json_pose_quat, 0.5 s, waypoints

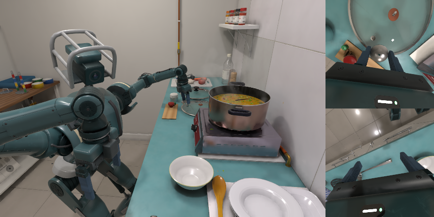R 325 -347 1046, 0 0 -100, 0 100 0, 110. L 358 503 928, 14 13 -98, 67 -74 0, 50. Base. Camera 603 -660 1411, -30 86 -41, 95 32 -3
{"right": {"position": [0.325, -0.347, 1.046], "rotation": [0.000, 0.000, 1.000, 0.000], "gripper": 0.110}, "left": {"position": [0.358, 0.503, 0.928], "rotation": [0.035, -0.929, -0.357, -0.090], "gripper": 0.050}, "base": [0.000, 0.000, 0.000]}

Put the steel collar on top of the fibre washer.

{"left": {"position": [0.445, 0.559, 0.935], "rotation": [0.033, -0.937, -0.333, -0.099], "gripper": 0.040}}
